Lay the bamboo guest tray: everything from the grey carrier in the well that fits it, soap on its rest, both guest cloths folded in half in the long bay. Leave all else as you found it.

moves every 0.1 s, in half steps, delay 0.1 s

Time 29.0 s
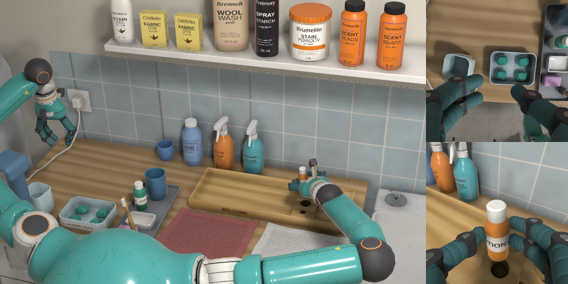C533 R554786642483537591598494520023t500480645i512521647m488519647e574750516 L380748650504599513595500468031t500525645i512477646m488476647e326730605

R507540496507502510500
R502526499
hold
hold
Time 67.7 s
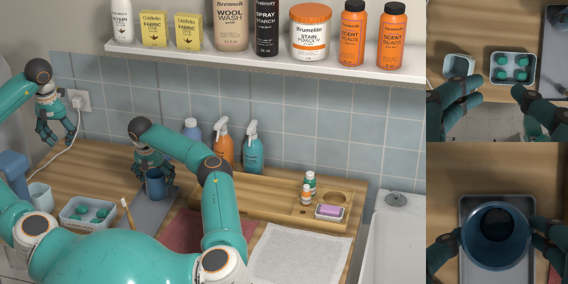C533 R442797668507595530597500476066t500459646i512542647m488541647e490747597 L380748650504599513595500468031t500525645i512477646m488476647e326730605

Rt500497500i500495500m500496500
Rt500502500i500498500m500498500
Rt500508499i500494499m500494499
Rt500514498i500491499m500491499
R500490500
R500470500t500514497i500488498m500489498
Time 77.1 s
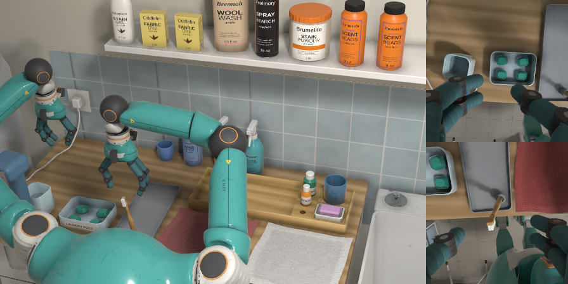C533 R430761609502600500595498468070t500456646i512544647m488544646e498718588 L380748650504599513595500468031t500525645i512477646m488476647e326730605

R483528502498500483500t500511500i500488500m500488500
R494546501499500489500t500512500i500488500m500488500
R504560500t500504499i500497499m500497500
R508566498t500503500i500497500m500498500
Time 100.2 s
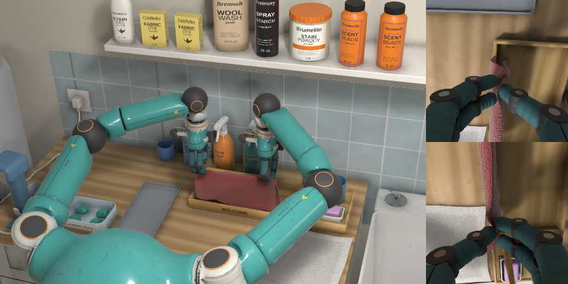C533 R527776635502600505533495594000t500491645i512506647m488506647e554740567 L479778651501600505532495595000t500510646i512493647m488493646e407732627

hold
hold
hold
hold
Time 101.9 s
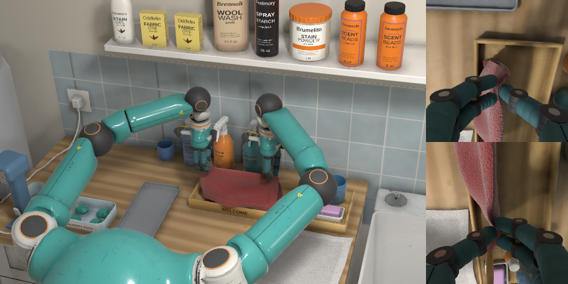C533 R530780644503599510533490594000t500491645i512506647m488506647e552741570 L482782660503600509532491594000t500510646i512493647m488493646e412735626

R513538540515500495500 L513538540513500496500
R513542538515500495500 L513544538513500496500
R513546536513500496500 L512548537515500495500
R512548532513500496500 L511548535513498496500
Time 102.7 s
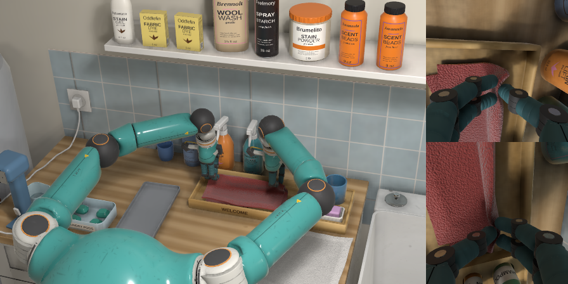C533 R535798660509596527531471591000t500491645i512506647m488506647e552751573 L487801675509596527531472591000t500511646i512493647m488493646e414745628

R504534513 L504536513
R504522507 L502520508
R501510502502500499500 L499510503
L498506501500500500500
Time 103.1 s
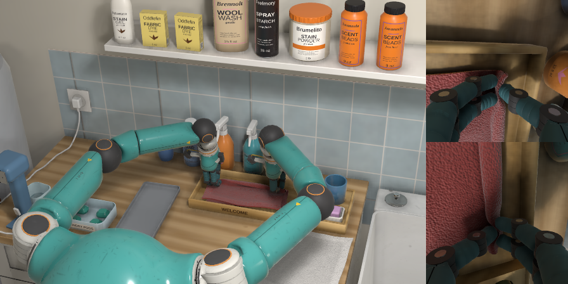C533 R536805663510595531531468590000t500492645i512506647m488506647e551754573 L488807678510595531530468590000t500510646i512492647m488494646e415749628

hold
hold
Ri500487494m500487494
R500504500t500508495i500494496m500494496 L499504503t500490495i500507496m500505498
R501502502t500494499i500508499m500508499 L499502503t500504498i500494499m500492500
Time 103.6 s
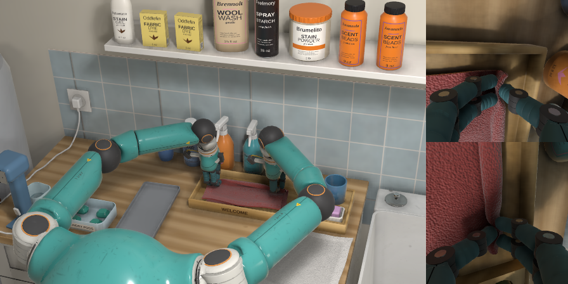C533 R536805663511594532531467589000t500492645i512506647m488506647e552754573 L488808678511595531530467589000t500511646i512492647m488494646e415749628

R500500500t500484501i500517500m500517500 L500498500t500513499i500485499m500483501
R499484498t500482502i500518501m500518501 L498484496t500515500i500484500m500482501
R497462495t500484502 L498462492i500484501m500484501
R496440487498500501500t500490500i500505500m500505500 L495442485t500505500
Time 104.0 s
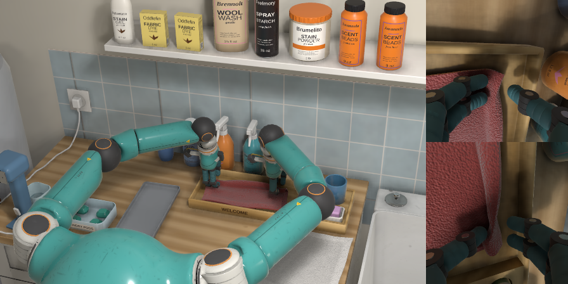C533 R536803663511594531531467589027t500477645i512522646m488521647e552754573 L488805678510595531530468590027t500523645i512479646m488479646e415748628

R493432477t500499500i500501500 L493430477498500501500t500501500i500498500m500498500
R485436456495500503500 L485436456495500503500i500502500m500502500
R477450436488500504500t500503500 L479450435488500504500
R472468418483500506500t500502500 L472468418485500505500
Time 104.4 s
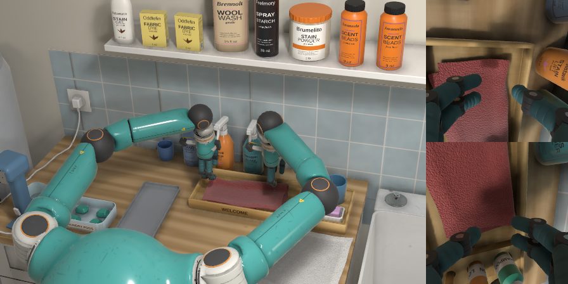C533 R534790655510595528531470590033t500473646i512524647m488524647e553747570 L485792671509596528531471591034t500526645i512475647m488475646e411741628

R468484409481500507500 L468484409481500507500
R468494404479500508500 L467492402479500508500
R469496402479500506500e524486463 L469494402480500505500e470486504
R474496399479500506500e524484459 L475496401480500505500e478482500
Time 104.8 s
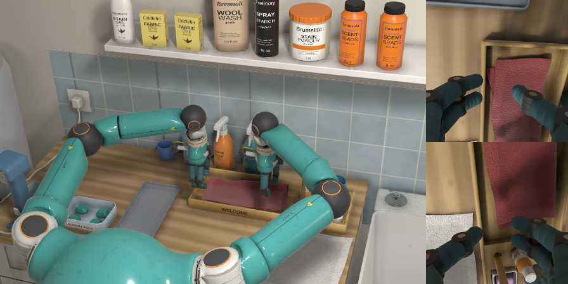C533 R527786635505599515532484593032t500475646i512524647m488524647e559744563 L479789650505599515531484594033t500526645i512476647m488476646e403736630

R483496399481500507500 L484496401481502507500e495488498
R506500401483502506500 L509500402483502506500
R531506406487502504500 L537504408487502504500
R553510418491502504500 L563506420491502504500
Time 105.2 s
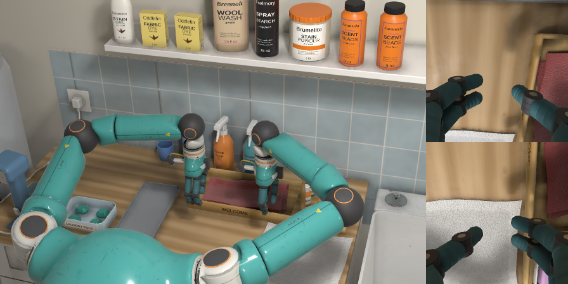C533 R526786613502600503533497594032t500475646i512524647m488524647e564742552 L478788629501600503532497595033t500526645i512476647m488476646e401734629

R568510430 L578508432
R577512439 L586508439498502501500
R581512442498502501500 L589508445497502499500
R581512444 L589510446
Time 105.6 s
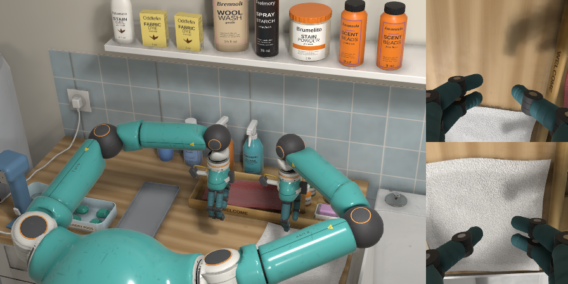C533 R540789598500600500534500594032t500475646i512524647m488524647e571741533 L495790614499600500534500594033t500526645i512476647m488476646e418734623

R581512444500502500500 L589510446500502500500
R580512445 L588510447
R572510448499502498500 L581508451499502498500
R556508461 L562508462499502498500
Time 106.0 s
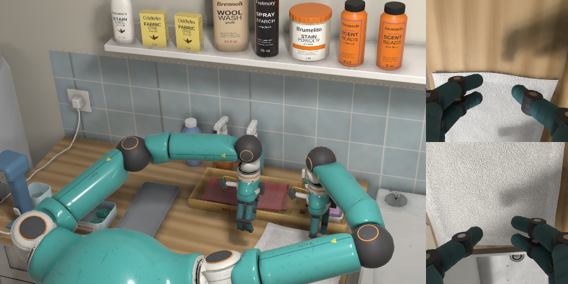C533 R558791586500600500535500594032t500475646i512524647m488524647e572739515 L514792603499600500535500594033t500526645i512476647m488476646e438737610

R538506474 L541506475
R519502488 L521504489
R504500496 L507500496
R500500500
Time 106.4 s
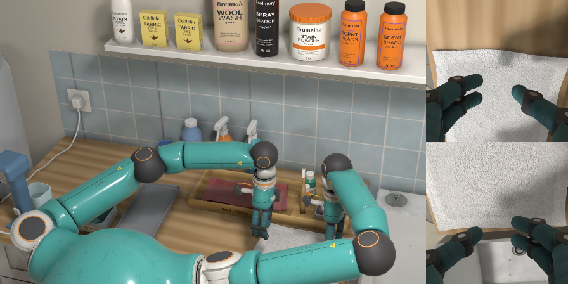C533 R565792581500600500536500593032t500475646i512524647m488524647e571737507 L522793598500600500536500593033t500526645i512476647m488476646e447739600

hold
R501502502 L501502502
R504514504 L504514507
R510528511 L506532513
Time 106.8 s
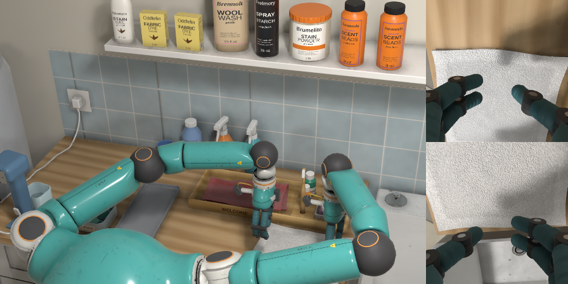C533 R565792581500600500536500593032t500475646i512524647m488524647e571737507 L522793598500600500536500593033t500526645i512476647m488476646e447739600

R516546514 L509552518500498500500
R519558515 L510566520
R513562512 L507568514
R505558506 L503560505
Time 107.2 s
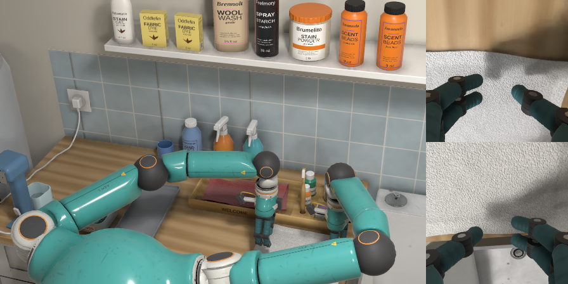C533 R568803584500600500536500593032t500475646i512524647m488524647e572739510 L524805602500600500535500594033t500526645i512476647m488476646e449745599

R503544501 L501544502
R499528498 L500528500
R499514498 L500514500
hold
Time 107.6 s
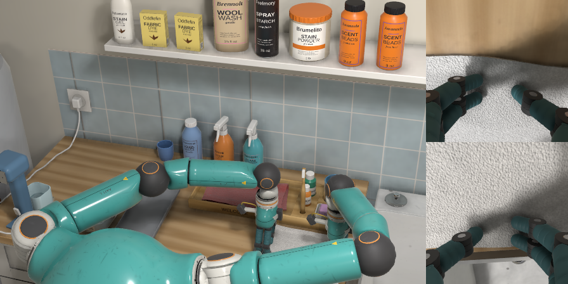C533 R568810585500600500536500593031t500475645i512524646m488524646e572741511 L524812602500600500535500594033t500526645i512476646m488476646e449750600

Lt500498500i500502500m500501500
Lt500495499i500504499m500504499
Rt500504500i500496500m500497500 Lt500491498i500507499m500507499
Rt500505500m500496500 Lt500486496i500511497m500511497
Ri500495500 Lt500487496i500511497m500511497
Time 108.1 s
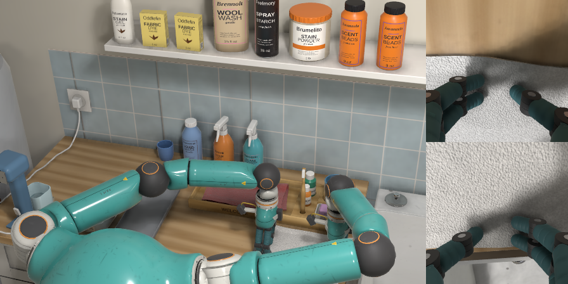C533 R568811585501600501536499593031t500476645i512524646m488524646e572741511 L524812602500600500535500594026t500522644i512479646m488478646e449750600

Rt500505500i500496500m500496500 Lt500490497i500510498m500509498
Rt500505500i500496500m500496500 Lt500493498i500507499m500507499
Rt500505500i500496500 Lt500495499i500506500m500506500
Rt500505500i500496500m500496500 Lt500495499
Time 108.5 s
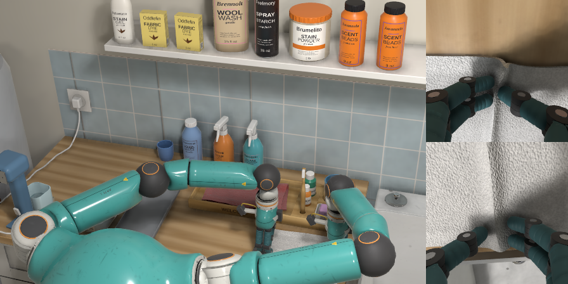C533 R568811585500600500536499593021t500481645i512519646m488519646e572741511 L524813602500600500535500594003t500509641i512490643m488489643e449750600

Rt500505500i500496500 Lt500494498i500505499m500505499
Rt500505500i500496500m500496500 Lt500493498i500506499m500506499
Rt500505500i500496501 Lt500492497i500506498
Rt500505500i500496501m500497501 Lm500506498
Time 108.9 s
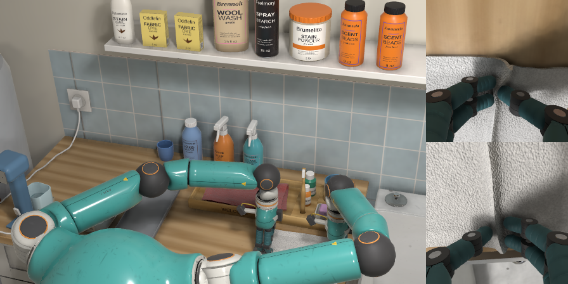C533 R568811584500600500536500593011t500487645i512515646m488516646e572741511 L524813602500600500535500594002t500509642i512491644m488490644e449750600

Rt500504500i500496500m500497501 Lt500492497i500507498m500507498
Rt500505500i500495500m500496500
Rt500505500i500495500m500495500
Rt500503500i500495500m500495500 Lt500491497m500507498
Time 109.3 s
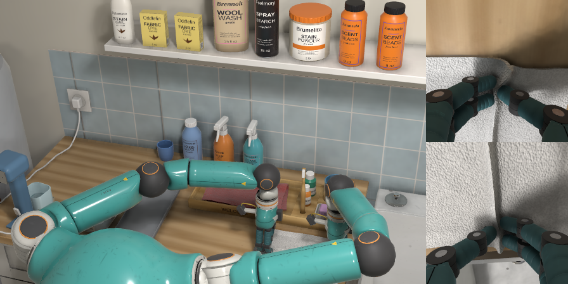C533 R568810585500600500536499593003t500492646i512511647m488512647e572741511 L524813602500600500535500594001t500509642i512492644m488491644e449750600

Rt500500499i500494500m500495500 Lt500491496
Rt500500499i500499499m500494499 Li500508497m500508497
Rm500493499 Lt500491496
Ri500500499
Rt500505498i500496499m500497498
Rt500511495i500491497m500493496
Rt500516492i500486495m500488494
Rt500517491i500486494m500487494
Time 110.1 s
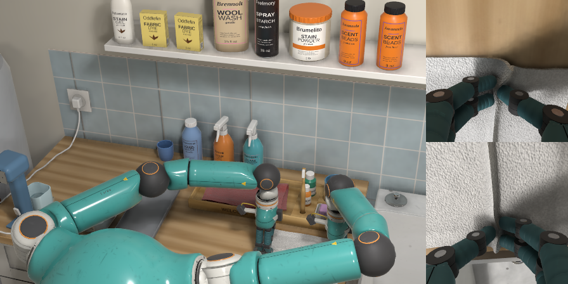C533 R568810585500600501536499593002t500491646i512510647m488509647e572741511 L524812602500600500535500594000t500509643i512492644m488491644e449750600

Rm500487495
Rt500516492
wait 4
R500488500 L500488500
R500466500 L501464502
R503436501 L501436502
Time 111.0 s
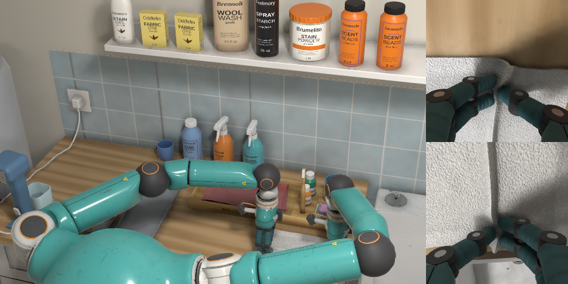C533 R568810585500600500536500593000t500491645i512509646m488508646e572741511 L524812602500600500535500594000t500509643i512492644m488491644e449750600

R500416500 L498418501t500490496
R500410500 L497412499
R498412501 L496412502
R493412508500500500500e496484515 L490412507i500509497
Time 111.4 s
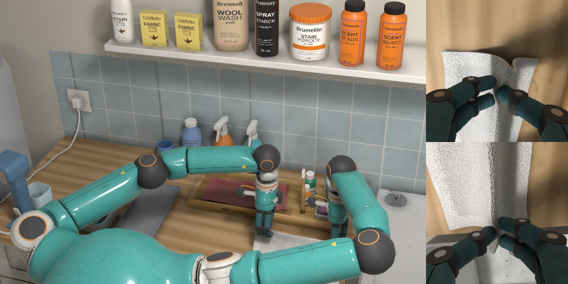C533 R568793585500600500536500593000t500491645i512509646m488508646e572738510 L524795602500600500535500594000t500508643i512491645m488491644e449741598

R481414516502500499500 L481416516503500501500m500508497
R464426531504498498500 L464428531504500500500
R446446545506498499500 L446444545506498499500t500490495m500509497
R435466557508498498500 L434464555507498496500i500509496
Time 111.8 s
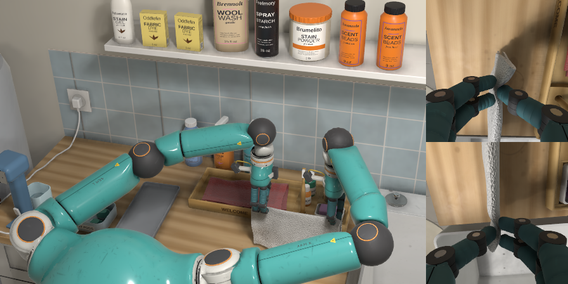C533 R564775588501600502535498594000t500491645i512509646m488508646e571736515 L520778606500600502535498594000t500508643i512492645m488491645e446732598

R428482561507500496500 L426480562509500496500t500489495
R426488562509500496500 L424488563510500497500
R426490562510498497500 L424488563510498497500
R426490562510498497500 L424488563510498497500
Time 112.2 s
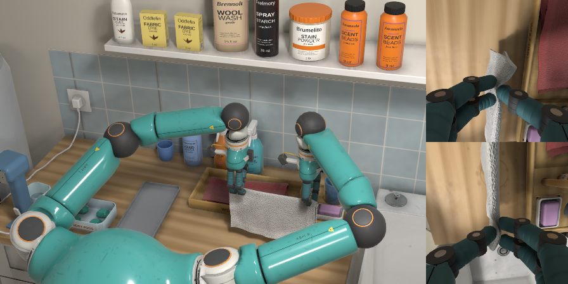C533 R549770601503600508534491594000t500491645i512509646m488508646e570736529 L504772619503600508534491594000t500509643i512492645m488492645e429726613

R427490563510498497500 L424488563510498497500
R427488563510498497500e474492569 L425488564510498497500
R432490565510498497500 L430490566510498497500
R447492573513498496500 L445492574512498496500
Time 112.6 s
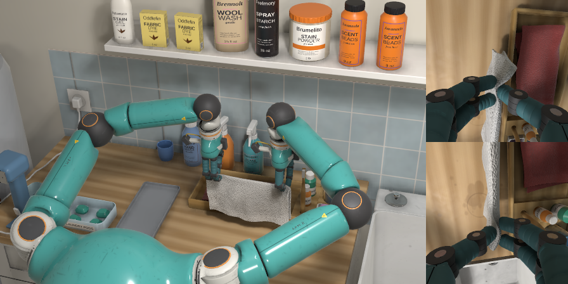C533 R533767615505599515533484593000t500491645i512509646m488508647e566736546 L488769632505599515532484593000t500509644i512492645m488492645e411724622

R469496585515500495500 L466496584513498496500
R498500590517500494500 L496498591518498496500
R521504592520500495500 L520502593520500495500
R534506590521500494500 L532504591520500495500
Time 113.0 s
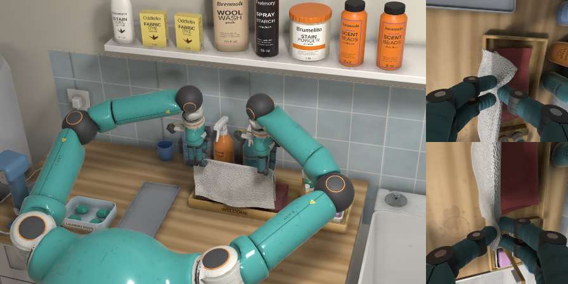C533 R526766633509596525531473591000t500491645i512509646m488508647e559736559 L481768651508596525530473591000t500509644i512492645m488492645e403724626

R535506592521500492500 L532506591519500493500i500509497
R535506592521500492500 L532506591519500493500
R534508590519500493500 L531508589519500493500
R531518576517500494500 L529518577517500494500t500488494i500509496
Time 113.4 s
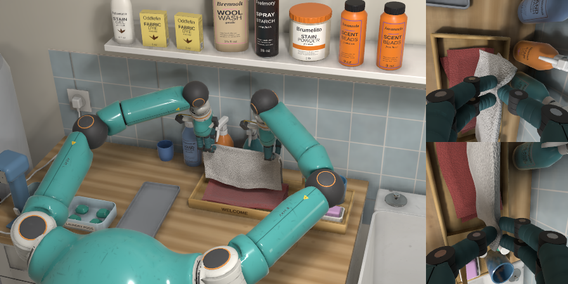C533 R532766653513591539530459586000t500491645i512509647m488509647e554738566 L487769671513592538529460587000t500509644i512492645m488492645e410728625

R525530555513500496500 L521530556513500496500m500509497
R512540519 L510538520
R500542487500500500500 L498540487500500500500
R491540464494500501500 L489538465494500501500
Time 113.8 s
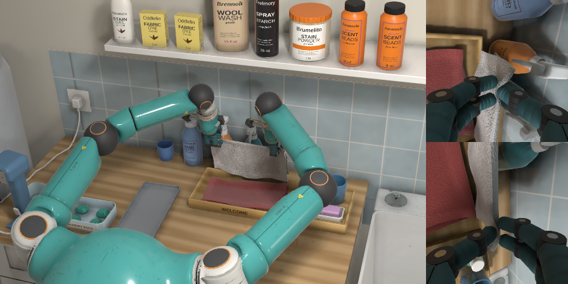C533 R537772665516587546529451582000t500492645i512509647m488509647e552742570 L491774683515587546528451583000t500509644i512493645m488493645e415733624

R487538457492500502500 L485534456492500502500
R487540455490500503500 L484538454490500503500i500509496
R487544457488500504500e517508480 L486546458488500504500
R489550461487500504500e512508487 L487548462487500504500
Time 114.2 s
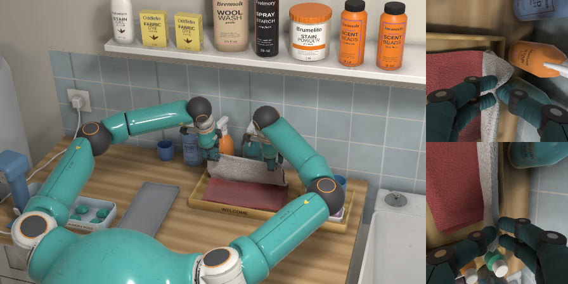C533 R534780656515590542529456585000t500492645i512509647m488509647e556745566 L488782674514590541529456585000t500509644i512493645m488493645e409735627

R491550464485500505500 L489550465485500505500
R492548470483500506500 L490548471485500505500
R492550475483500506500 L490550476483500506500
R492548479483500506500 L493548481481500507500
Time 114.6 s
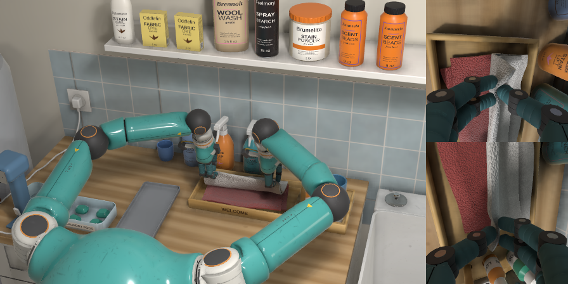C533 R532791648511594532531466589000t500491645i512509647m488509647e558748564 L486793666511594532530466589000t500509644i512493645m488493645e407739629

R494546483483500506500 L495544485483500506500m500509496
R496540484483500506500 L495540485485500505500
R496532487487500504500 L496532487487500504500
R498520492492500502500 L496520493
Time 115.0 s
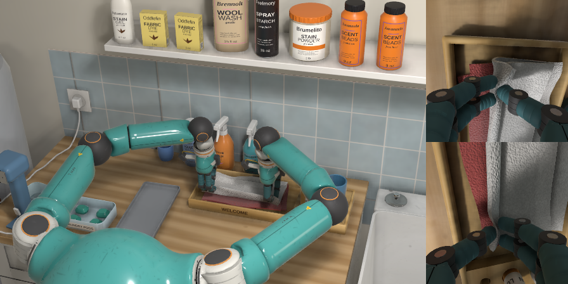C533 R530801644507598520532479592000t500491645i512509646m488508647e558752565 L484803662506598520531479593000t500509644i512493645m488493645e409744630

L499508498496500502500
hold
hold
hold
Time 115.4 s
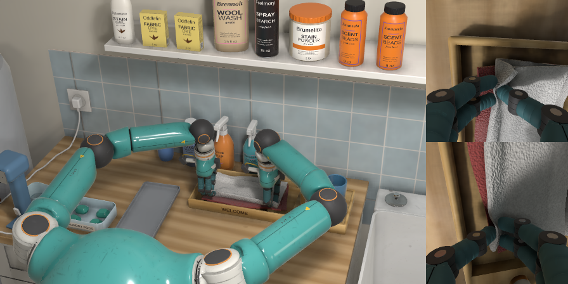C533 R530803643506598517532482593000t500491645i512509646m488508647e558753566 L484806661505599516532483593000t500509644i512493645m488493645e410746630

Rt500512494i500491496m500492496 L499500503t500492496i500506497m500505497
R501498502t500496499i500505499m500506499 L498498501t500506500i500492500m500492500
Rt500480500i500520500m500520500 Lt500521502i500479502m500479502
R500494500t500475500i500524500m500523500 L500496500t500525502i500476502m500476502
R500482500t500479501i500520501m500519501 L503482501501500497500t500522501m500481501
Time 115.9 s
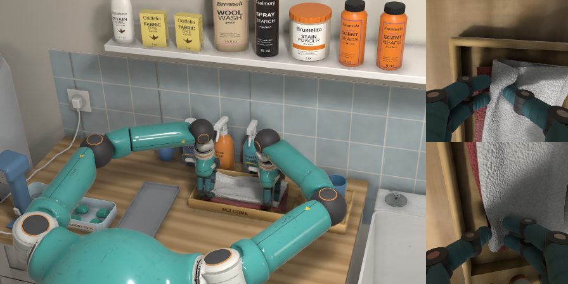C533 R530803643506598516532483593021t500480645i512519646m488519646e557753566 L484805661505599516532483593023t500521645i512481646m488480646e409746630

R500464500t500490500i500510500m500510500 L502464499t500510500m500490500
R499446498m500504500 L498444496500500500500t500503500m500497500
R496432493i500501500 L496434493t500499500
R491428478496500502500 L493428477496500502500
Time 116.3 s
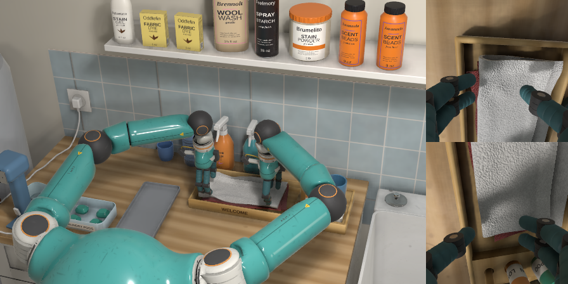C533 R530794643506598517532482593050t500466645i512533646m488533647e557749566 L484796661505599516531483593051t500535645i512468647m488467647e409742629

R485432461495500503500 L486432458495500503500
R479444439493498504500 L479444439493500504500e476460496
R475458423488500504500 L473456424490500503500e470462499
R471464414488500504500 L471466414488500504500e470474502
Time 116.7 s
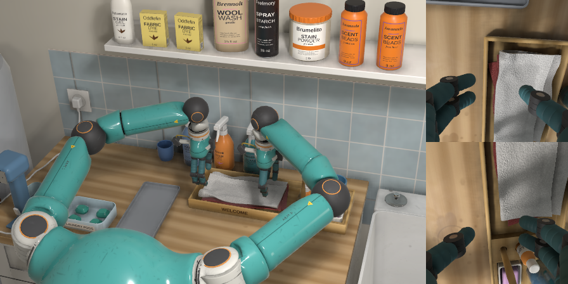C533 R526781632504599513532487594050t500466645i512533646m488533647e558743563 L480783650504599512531487594050t500534645i512468647m488467647e406734628

R470468412488500504500e510486479 L470468412488500504500e473478500
R471470416487500504500e515478468 L471470416489500505500
R474476421487500504500e513478469 L472474422489500505500
R480480438491500504500e510482475 L479480439490500503500e490490498
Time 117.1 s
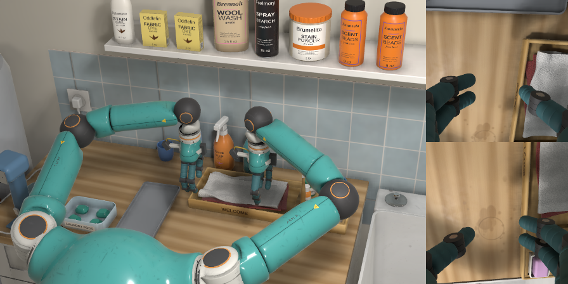C533 R520774614502600504532496595050t500466645i512533646m488533647e562739556 L474776631501600504532496595050t500534645i512468647m488467647e400728628

R486488458495500503500 L486488458492500502500e493494499
R493496481 L493496481
R497494495498500501500
L500500500
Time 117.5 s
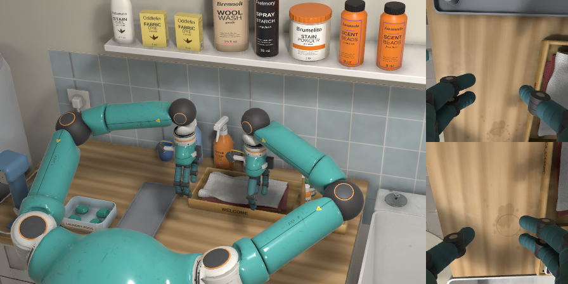C533 R517772606500600501532499595050t500466645i512533646m488533647e563736551 L471774624500600500531500595050t500534645i512468647m488467647e397726628

hold
hold
hold
hold
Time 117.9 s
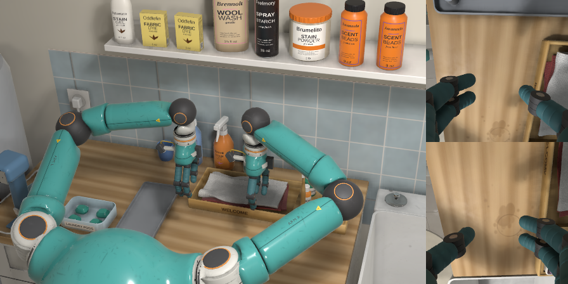C533 R517772606500600500532500595050t500466645i512533646m488533647e563736552 L471774624500600500531500595050t500534645i512468647m488467647e397726628

hold
hold
hold
hold
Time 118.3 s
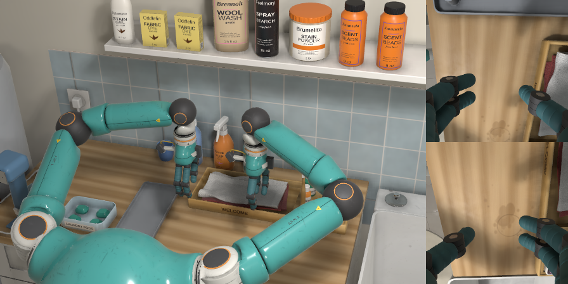C533 R517772606500600500532500595050t500466645i512533646m488533647e563736552 L471774624500600500531500595050t500534645i512468647m488467647e397726628

done
